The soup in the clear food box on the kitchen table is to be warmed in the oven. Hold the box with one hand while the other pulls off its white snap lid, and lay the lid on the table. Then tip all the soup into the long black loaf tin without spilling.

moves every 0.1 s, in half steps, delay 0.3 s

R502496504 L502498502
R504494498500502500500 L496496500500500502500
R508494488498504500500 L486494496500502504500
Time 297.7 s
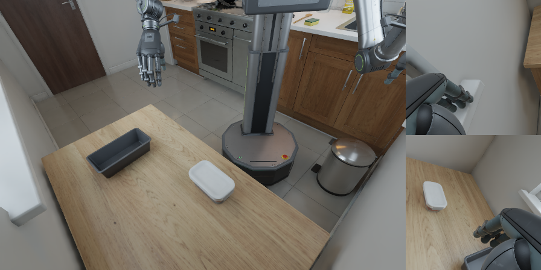C543 R449596447500600500496500400114t518487647i525624648m505625649r485625645l467623622e416502541 L648596393500600500504500600114t518513647i525376648m505376649r485375645l467377622e674604470

R517494473498508500500 L472488491500502508500
R525494457498512498500 L456484485502504510500
R532492447500514498500 L443480482502504514500
R540490435500516496500 L431478476502504516500
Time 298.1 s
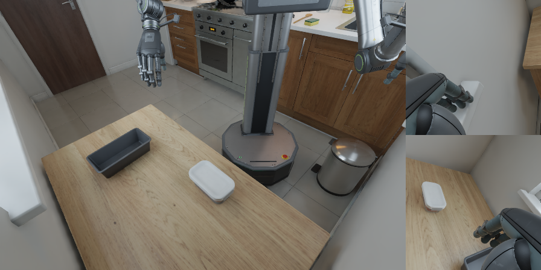C543 R450595445500600500494500400114t518487647i525624648m505625649r485625645l467623622e415510542 L646595392498600500505500600114t518513647i525376648m505376649r485375645l467377622e673604469

R546490425498518496500 L425478472503504518500
R551490416498520496500 L419480470503506520500
R553488410498522496500 L415482467503506520500
R555488404498524498500 L411488463503506522500
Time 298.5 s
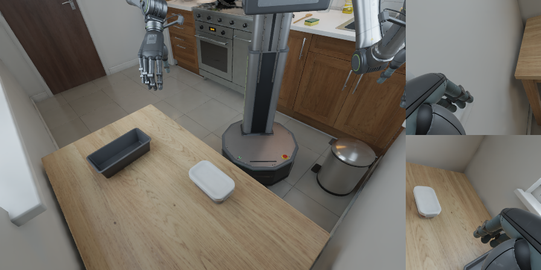C543 R455594435502600499485500401114t518487647i525624648m505625649r485625645l467623622e418539538 L635592388490600502507499600114t518513647i525376648m505376649r485375645l467377622e665602464

R559486400498526498500 L407492457503506524500
R563486394498528496500 L401496453503508524500
R567486388498530496500 L396498449503508526500
R569484384498530496500 L392500445503508526500
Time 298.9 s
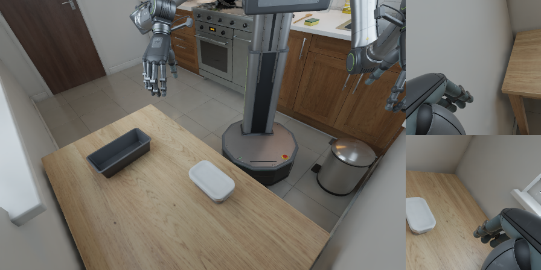C543 R463593419504600498472499404114t518487647i525624648m505625649r485625645l467623622e430568518 L621590382479598505511497599114t518513647i525376648m505376649r485375645l467377622e656599459

R570484382498530496500 L390500445503508528500
R568484380498532496500 L388500445503506528500
R568486380496532498500 L388500445503506528500
R568486382496532498500 L388500445503506528500
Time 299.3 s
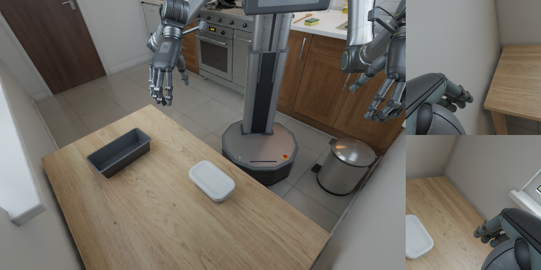C543 R474591400507600496456499410114t518487647i525624648m505625649r485625645l467623622e451585491 L603590373467594509516496599114t518513647i525376648m505375649r485375645l467377622e646595454

R566486382496532498500 L388500445503508528500
R566486382496532498500 L388500445503506526500
R561486388496530498500 L388500445503506526500
R555488400496528498500 L388502445501506528500
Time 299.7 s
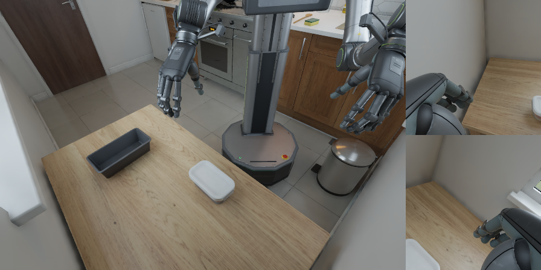C543 R485589381509599494441500419114t518487647i525624648m505625649r485625645l467623622e475590469 L584590364454588513521496598114t518513647i525376648m505375649r485375645l467377622e638590450

R544490419496522498500 L388502445501506528500
R532492441496516500500 L388502445501506528500
R519494463496510500500 L394500447503504526500
L402500451503504524500
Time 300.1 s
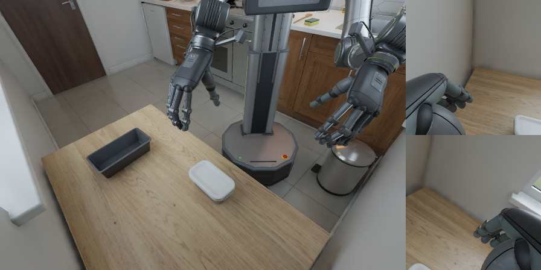C543 R494587363510599491430501429114t518487647i525624648m505625649r485625645l467623622e492585455 L565591355442580518526497596114t518513647i525376648m505375649r485375645l467377622e631583444

L421500460501502520500
L443500470500500516500
L467500483
L486498490
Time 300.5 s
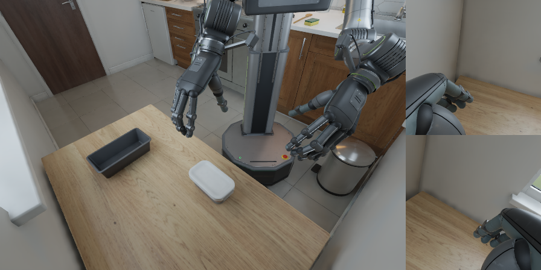C543 R496587359510599490427500432114t518487647i525624648m505625649r485625645l467623622e496584451 L547591347433571522530498595114t518513647i525376648m505375649r485375645l467377622e625572437

hold
hold
hold
hold
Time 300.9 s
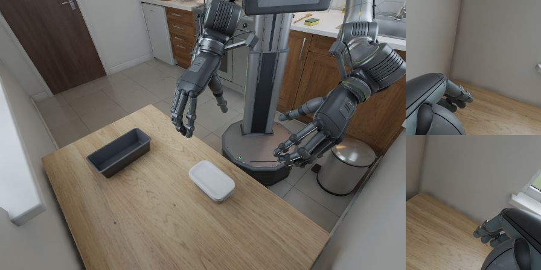C543 R496587358510599489427500432114t518487647i525624648m505625649r485625645l467623622e496584451 L543591345431568522530499595114t518513647i525376648m505375649r485375645l467377622e623568435

hold
hold
R504496504 L504494506
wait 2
R502496504 L502496506
hold
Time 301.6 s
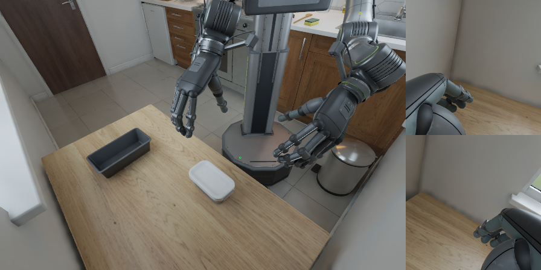C543 R496587359510599489427500432114t518487647i525624648m505625649r485625645l467623622e496584452 L543591344430568522530500596114t518513647i525376648m505375649r485375645l467377622e623569435

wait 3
Li498500500m500515500r500506501
Li496500500m500547488r500532498l502518507
Li494500500m502567460r502570472l506554502
Lm503553443r503568442l508574473
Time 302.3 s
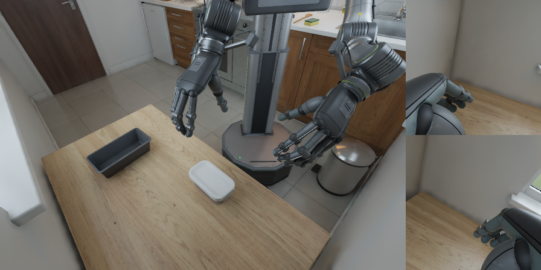C543 R496587359510599489427500432114t518487647i525624648m505625649r485625645l467623622e496584452 L543591345430568522530500596114t518513647i525376648m505376649r485375645l467377622e623569435

Li497500500m503525454r499540440l505555445
Lr500511466l501521451
Lm500501494r501500488l501501473
Lm500500498r501499496
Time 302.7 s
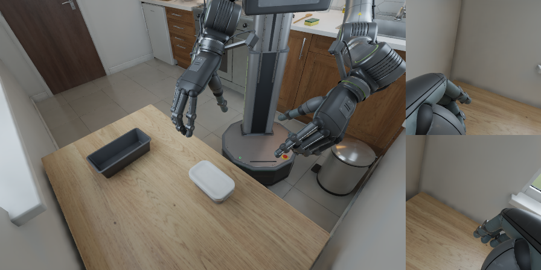C543 R496587359510599489427500432114t518487647i525624648m505625649r485625645l467623622e496584452 L543591345430568522530500596083t518513647i519377648m507447601r486450603l474445612e623569435

Lr501499496l501500498
R502504502e504504494 L504504504l500500498e502498492
R502516502e504516494 L504516504e502508492
R502532502e504530496 L504530504e502524492
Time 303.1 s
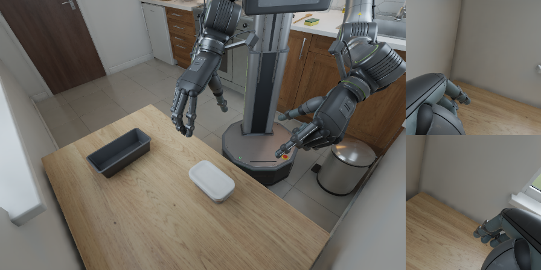C543 R496587359510599489427500432114t518487647i525624648m505625649r485625645l467623622e496584452 L543591345430568522530500596083t518513647i518376648m508448589r488452580l475454572e623569435

R504544502e504542496 L502544504e500534494
R502556502e506552500 L502556502e500542494
R502562504e506556500 L502562504e500546494
R502560504e504556500 L502560504e500546494
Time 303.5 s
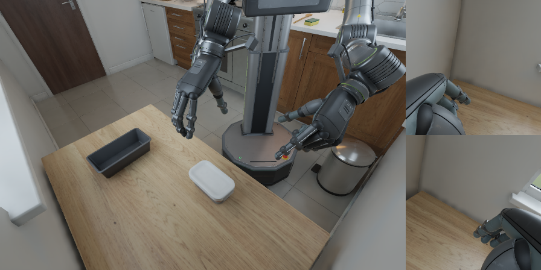C543 R496590359510599489427500432114t518487647i525624648m505625649r485625645l467623622e496588452 L543594345430568522530500596083t518513647i518376648m508448589r488452579l474454571e623573435

R502556504e504554498 L502554504e500546494
R502552502e504552496 L502552504e500544494
R502550502e504550494 L502550504e500544492
R502550502e504550494 L502552504e500544492
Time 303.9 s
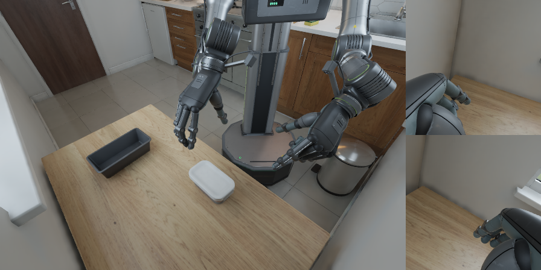C543 R496600359510599490427500432114t518487647i525624648m505625649r485625645l467623622e497597452 L543604345430568522530500595083t518513647i518376648m508448589r488452579l474454571e623582436

R502550502e504550494 L502550504e500544492
R502548502e504550494 L502548504e500544492
R502550502e504550494 L502550504e500544492
R502548502e504550494 L502548504e500544492
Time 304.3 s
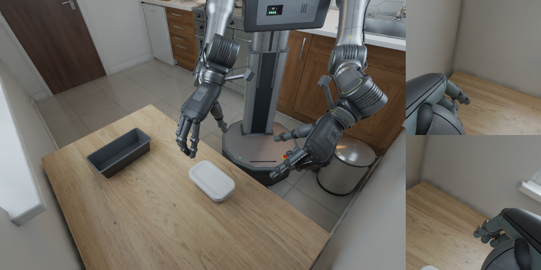C543 R496609359510599489427500432114t518487647i525624648m505625649r485625645l467623622e497606452 L543613345430568522530500596083t518513647i518376648m508448589r488452579l474454571e623590436

R502550502e504550496 L502550502e500544492
R502550502e504552496 L502550502e500544492
R502554504e504552496 L502554504e500546494
R502552504e504552496 L502552504e502546494
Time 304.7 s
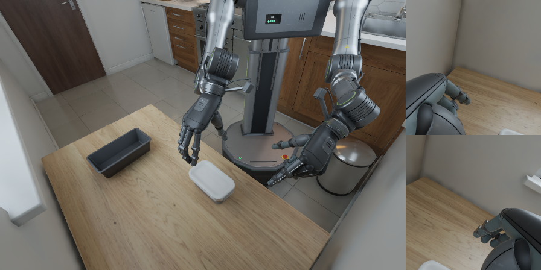C543 R496618359510599489427500432114t518487647i525624648m505625649r485625645l467623622e497615452 L543621345430568522530500596083t518513647i518376648m508448589r488452579l474454571e623599436

R502550504e502550496 L502550504e502546494
R502548502e502550494 L502548504e502544494
R502548502e502550494 L502548504e502544494
R502546502e502548494 L502546502e502544492
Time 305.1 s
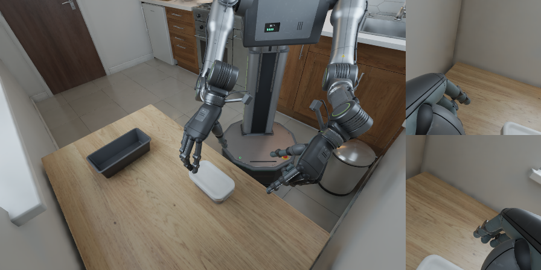C543 R496626359510599489427500432114t518487647i525624648m505625649r485625645l467623622e497623452 L543630345430568522530500596083t518513647i518376648m508448589r488452579l474454571e623608436

R502538502e502544490 L502538502e502542492
R502524502e502530490 L502524502e502528492
hold
hold
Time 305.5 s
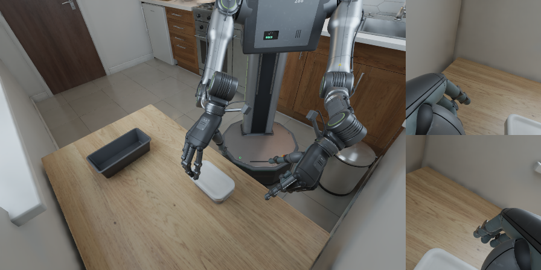C543 R496635359510599490427500432114t518487647i525624648m505625649r485625645l467623622e497632452 L543638345430568522530500596083t518513647i518376648m508448589r488452579l474454571e623616435

hold
hold
hold
R500506502
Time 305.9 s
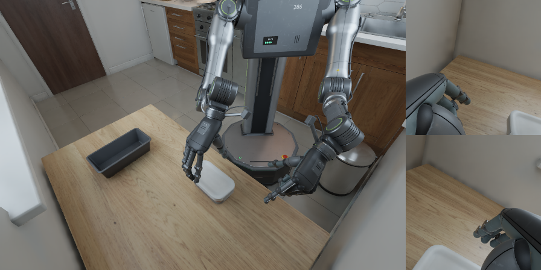C543 R496637359510599489427500432114t518487647i525624648m505625649r485625645l467623622e496634451 L543640345430568522530500596083t518513647i518376648m508448589r488452579l474454571e623618435

R500514502
R502532502500502500500
R502546502
R502560502
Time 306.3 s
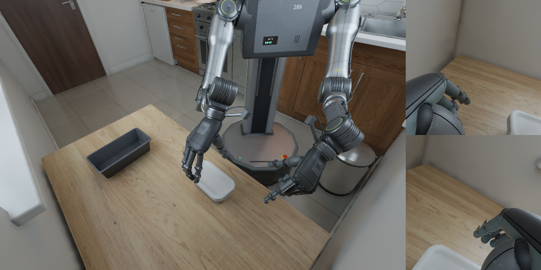C543 R496637359510599489427500432114t518487647i525624648m505625649r485625645l467623622e496634452 L543641345430568522530500596083t518513647i518376648m508448589r488452579l474454571e623618435

R502564502500500502500
R502560504
R502550502
R502534502
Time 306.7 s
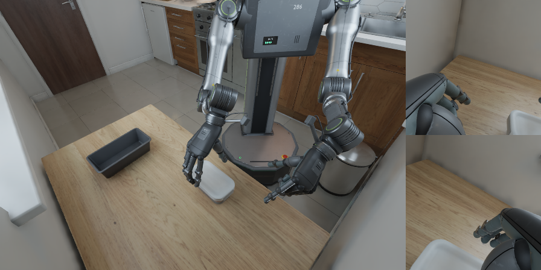C543 R496645359510599490426500433114t518487647i525624648m505625649r485625645l467623622e498638455 L543641345430568522530500596083t518513647i518376648m508448589r488452579l474454571e623618435

R500522502
R502510502
hold
hold
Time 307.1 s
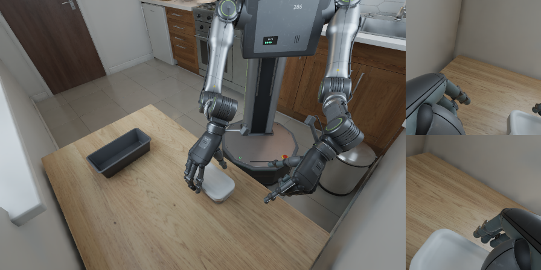C543 R496653359509599490426500432114t518487647i525624648m505625649r485625645l467623622e499641458 L543641345430568522530500596083t518513647i518376648m508448589r488452579l474454571e623618435

hold
R502498502t500502501i500498501m500498500r500498500l500499501
R502500502t500505501i500495501m500495500r500495500l500497502
Rt500504501
Rt500506500i500495500m500495500r500495500
